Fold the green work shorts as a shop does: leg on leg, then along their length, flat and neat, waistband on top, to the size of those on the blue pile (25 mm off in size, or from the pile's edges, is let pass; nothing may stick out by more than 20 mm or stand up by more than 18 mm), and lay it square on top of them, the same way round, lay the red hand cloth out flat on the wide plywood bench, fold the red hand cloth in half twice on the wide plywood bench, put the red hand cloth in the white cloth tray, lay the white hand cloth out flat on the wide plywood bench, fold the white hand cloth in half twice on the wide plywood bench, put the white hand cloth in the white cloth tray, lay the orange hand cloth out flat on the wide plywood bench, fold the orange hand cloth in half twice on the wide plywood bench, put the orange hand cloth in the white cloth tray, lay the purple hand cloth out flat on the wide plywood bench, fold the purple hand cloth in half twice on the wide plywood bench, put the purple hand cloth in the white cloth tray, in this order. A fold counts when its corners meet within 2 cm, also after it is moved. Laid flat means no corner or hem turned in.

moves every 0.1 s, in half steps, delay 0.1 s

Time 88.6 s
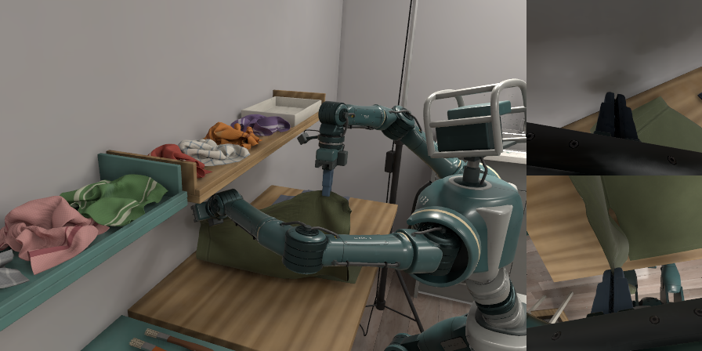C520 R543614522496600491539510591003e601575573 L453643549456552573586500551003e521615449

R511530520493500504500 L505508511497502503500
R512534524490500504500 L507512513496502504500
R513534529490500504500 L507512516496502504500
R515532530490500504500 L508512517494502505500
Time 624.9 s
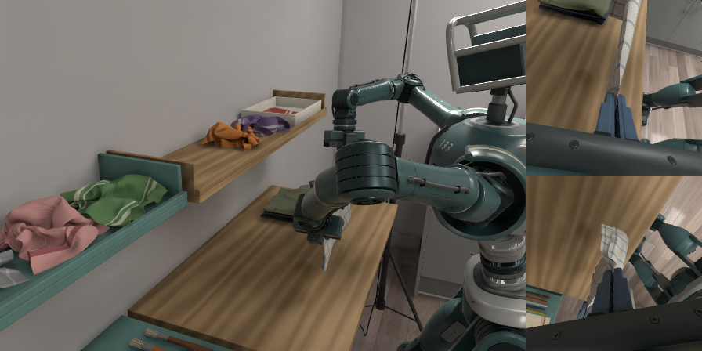C520 R559611550499598478597505522002e618554608 L540633498529565570593500462003e537556400

R495530477496536498500 L484494463487502504500e518500472
R494532476497536497500 L484494463489502505500e518502472
R494534473497536497500 L487494463487502507500e518502475
R492534471497536497500 L487494463487502507500e518502475
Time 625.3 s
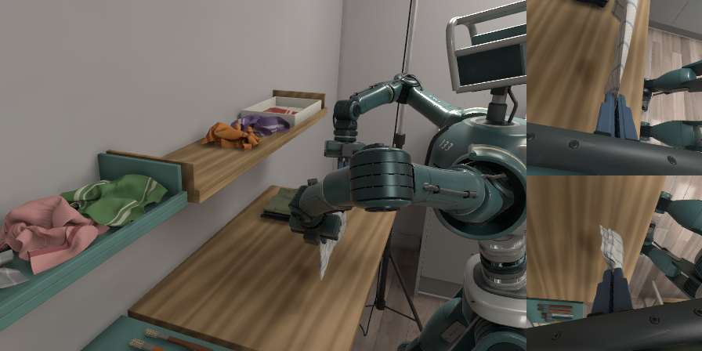C520 R558618544495597477600504494002e615554608 L537632490527573563592500461003e542556394

R494534473497534497500 L487492463487502504500e516504479
R494534473496534498500 L487492466487502504500e515504481
R494534476496532498500 L487494468489502505500e513512479
R494524481499524499500 L491496476491502505500e510514482
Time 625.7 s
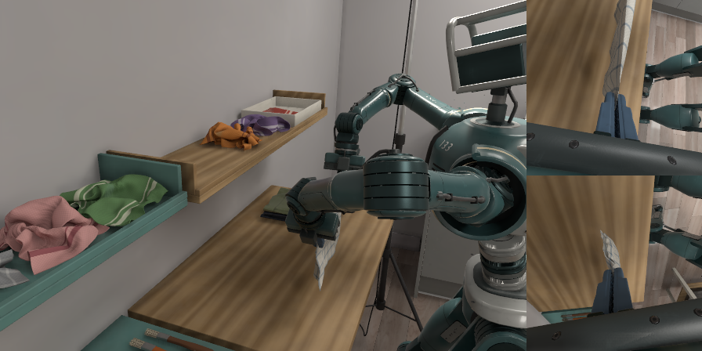C520 R556625538490597476595501468002e611554605 L534630482524580555592500460003e545557388

R496514487499516499500 L493498484494502503500e506508489
R499508496 L497498491
hold
hold
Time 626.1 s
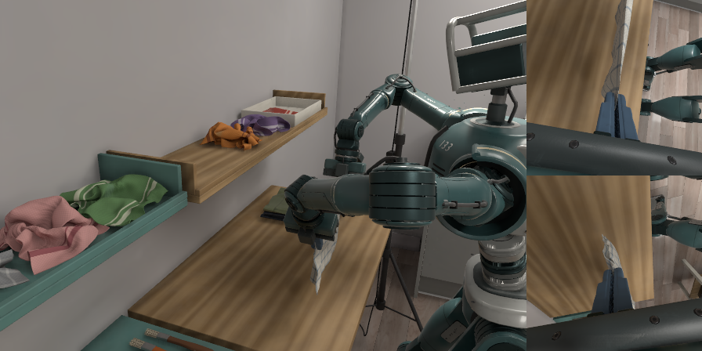C520 R556628536489596476591500459002e608555604 L533630479523582552591500459003e547559386

hold
R500500500
hold
hold
